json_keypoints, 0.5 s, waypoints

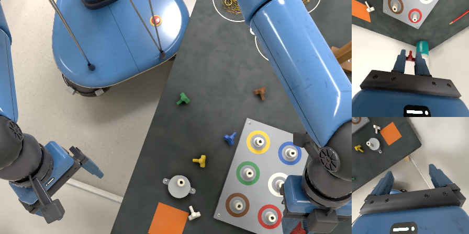R 583 -215 943, 44 8 -89, 36 -93 9, 94. L 800 120 993, 49 -26 -83, 49 87 1, 26. Camera 606 -24 1608, -10 6 -99, 43 90 1
{"right": {"points": [530.1, -225.1, 1050.4, 562.4, -162.4, 937.8, 603.7, -268.1, 948.5]}, "left": {"points": [741.0, 151.5, 1092.5, 811.0, 140.2, 993.0, 788.5, 99.7, 992.5]}}

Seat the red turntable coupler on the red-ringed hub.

{"right": {"points": [529.7, -225.0, 1050.6, 562.0, -162.3, 938.0, 603.3, -268.1, 948.7]}, "left": {"points": [747.0, 150.7, 1091.5, 819.7, 137.0, 994.5, 799.6, 97.9, 994.9]}}
